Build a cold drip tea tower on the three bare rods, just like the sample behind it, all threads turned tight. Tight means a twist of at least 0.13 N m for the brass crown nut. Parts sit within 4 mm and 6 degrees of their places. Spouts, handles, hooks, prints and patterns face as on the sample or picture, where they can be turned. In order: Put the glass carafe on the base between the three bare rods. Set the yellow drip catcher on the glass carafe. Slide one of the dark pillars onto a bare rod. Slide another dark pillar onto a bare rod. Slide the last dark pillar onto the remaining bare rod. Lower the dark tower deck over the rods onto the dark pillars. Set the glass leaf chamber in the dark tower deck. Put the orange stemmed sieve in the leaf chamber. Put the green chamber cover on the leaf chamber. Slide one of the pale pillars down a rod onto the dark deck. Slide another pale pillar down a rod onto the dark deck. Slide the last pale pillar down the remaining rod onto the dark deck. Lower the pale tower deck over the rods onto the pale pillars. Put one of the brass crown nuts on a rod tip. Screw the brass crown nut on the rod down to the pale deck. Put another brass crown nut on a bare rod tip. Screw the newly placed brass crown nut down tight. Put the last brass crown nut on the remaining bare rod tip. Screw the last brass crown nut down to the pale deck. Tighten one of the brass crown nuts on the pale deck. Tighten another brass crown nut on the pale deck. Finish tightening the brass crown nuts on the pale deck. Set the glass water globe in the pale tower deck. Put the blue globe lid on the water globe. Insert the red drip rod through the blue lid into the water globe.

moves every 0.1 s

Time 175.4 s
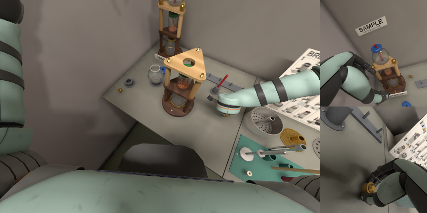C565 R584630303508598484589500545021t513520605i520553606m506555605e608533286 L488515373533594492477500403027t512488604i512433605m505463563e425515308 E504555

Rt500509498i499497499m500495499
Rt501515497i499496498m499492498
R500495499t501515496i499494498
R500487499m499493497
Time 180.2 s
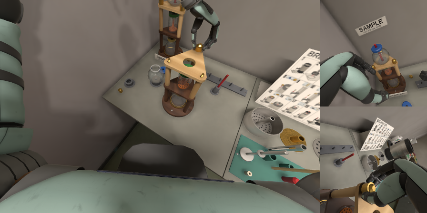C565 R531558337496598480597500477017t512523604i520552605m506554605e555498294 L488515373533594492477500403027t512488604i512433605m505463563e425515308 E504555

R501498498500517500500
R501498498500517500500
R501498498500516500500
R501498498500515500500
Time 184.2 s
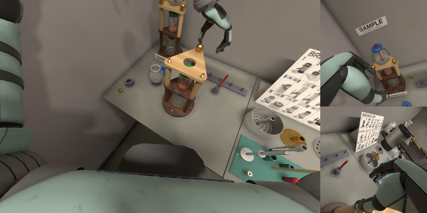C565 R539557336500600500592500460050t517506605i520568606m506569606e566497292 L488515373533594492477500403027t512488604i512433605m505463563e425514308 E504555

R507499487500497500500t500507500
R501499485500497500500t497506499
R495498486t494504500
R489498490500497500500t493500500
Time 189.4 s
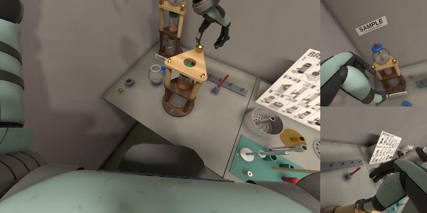C565 R539558339499600500600501494049t515507605i520568606m506569606e568495291 L488515373534594492477500403027t512488604i512433605m505463563e426515308 E504555

R512499490t498508500
R507499485
R501499484t493504499
R494499485t491502500e501503502
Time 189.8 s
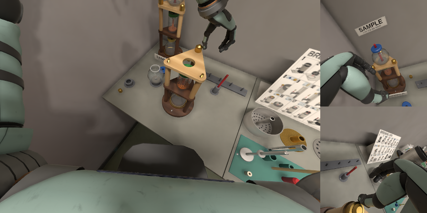C565 R541558335499600501600501494039t516516604i520568606m506569606e572494289 L488515373533594492477500403027t512488604i512433605m505463563e425514308 E504555

R489500489t493498500
R487500496t496496500
R487500502t498495500
R490499507t501495500
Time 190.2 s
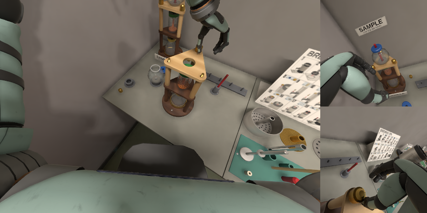C565 R536558334500600500600500494040t507516604i520568606m506569606e569495291 L488515373533594492477500403027t512488604i512433605m505463563e425515308 E504555

R492499510t504493500
R489499507t507492501
R485499505t512490501
R488499503t511492501
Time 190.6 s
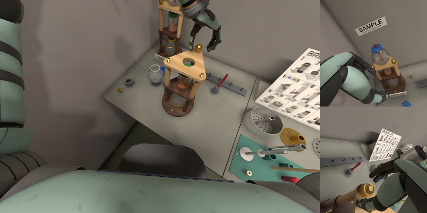C565 R531558336499600500600501494046t511510604i520568606m506569606e563496293 L488515373533594492477500403027t512488604i512433605m505463563e425515309 E504555

Rt503499500
R501498497500500500500t499502500
R502498497t498503500
hold
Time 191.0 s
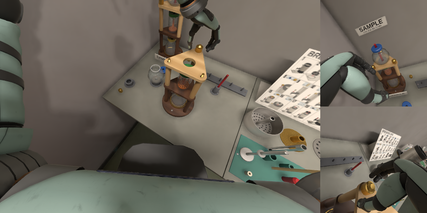C565 R530558336500600500600500494046t513509604i520568606m506569606e563495292 L488515373533594492477500403027t512488604i512433605m505463563e425514308 E504555

R502498499
R508498499
R513497499
R513497503
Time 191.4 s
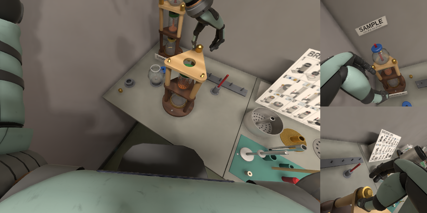C565 R534558336500600500600500494047t513509604i520568606m506569606e565495292 L488515373533594492477500403027t512488604i512433605m505463563e425515308 E504555

R510498507
R511499506t500504500
R514499503t502507500
R515500498t503510501
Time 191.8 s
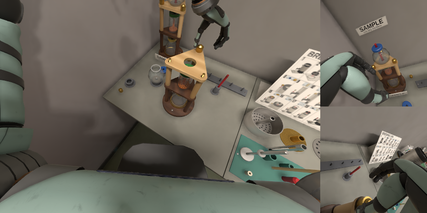C565 R538558339500600500600500495057t510499604i520568606m506569606e568495292 L488515373534594492477500403027t512488604i512433605m505463563e426515308 E504555

R515500493t505515501
R513500488t503520500
R508500485t499525500
R502500485t495529499
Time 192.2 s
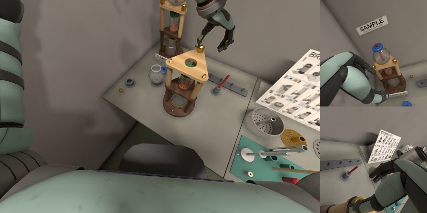C565 R540558335500600501600501494061t523494604i520568606m506569606e573494289 L489516373534594492477500403027t512488604i512433605m505463563e427514307 E504555

R498500486t491532498
R495500491t488533497
R493500496t486534496
R495500501t485532496
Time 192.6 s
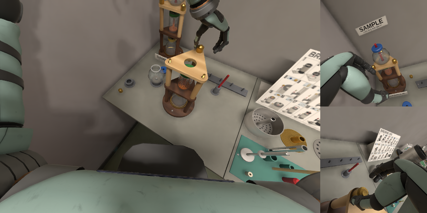C565 R536558333500600500600500494049t525506604i520568606m506569606e569494289 L489515372534594492477500403027t512488604i512433605m505463563e426514307 E504555

R496500504t484528495
R493500502t485525495
R490500499t486522494
R494499497t487516495
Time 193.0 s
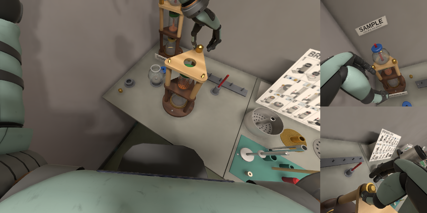C565 R531558336500600500600500494031t514525602i520568606m506569606e564495291 L488515373533594492477500403027t512488604i512433605m505463563e425514307 E504555

Rt488510497
Rt489505498
Rt490502499
Rt496499500
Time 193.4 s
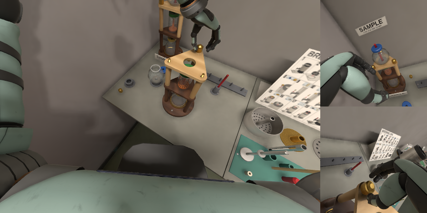C565 R531558336500600500600500494029t503526601i520568606m506569606e563495292 L488515373533594492477500403027t512488604i512433605m505463563e425514308 E504555

Rt499496501
Rt505490503
Rt509487503
Rt509488502
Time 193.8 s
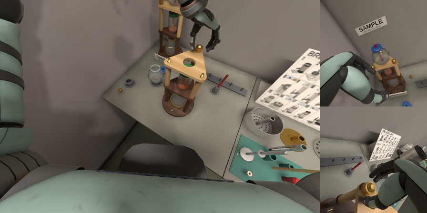C565 R531558336500600500600500494037t506518604i520568606m506569606e562495292 L488515373533594492477500403027t512488604i512433605m505463563e425515308 E504555

hold
Rt503496500
Lt500502501i501497501m500500504
Lt500509501i503489501m499496519
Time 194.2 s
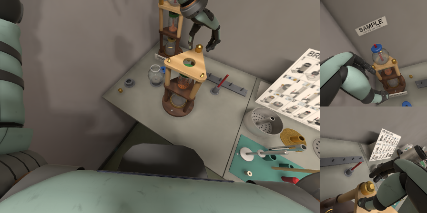C565 R530558336500600500600500494045t513511604i520568606m506569606e563495292 L488515373533594492477500403029t512489605i513431606m505463565e425515308 E504555

Lt500517500i504485500m499477536
R500499499 Lt500519498i505482498m499456538
Lt500515498i505487498m500452524
Lm502468507
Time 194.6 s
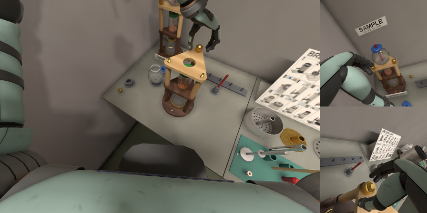C565 R530558336500600500600500494045t513511604i520568606m506569606e562495292 L488515373533594492477500403080t512509604i519412605m504421606e425515308 E504555

Lm501483500
hold
hold
R501491499 Lt500498501i500502501m500504500
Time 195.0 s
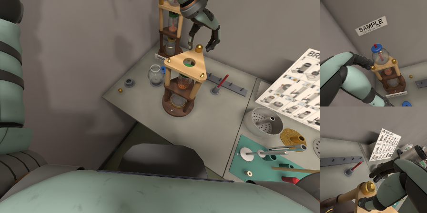C565 R530558336500600500600500494045t513511604i520568606m506569606e562495292 L488515373533594492477500403081t512510603i520411604m505411605e425514308 E504555

R501484498 Lt500492501i500508501m500510500
R502480497500499500500 Lt500489501i500511501m500512500
R506479495500498500500 L500499498500499500500t500488501i500511500m500512500
R516486489500495500500 L501501496501495502500m500512500
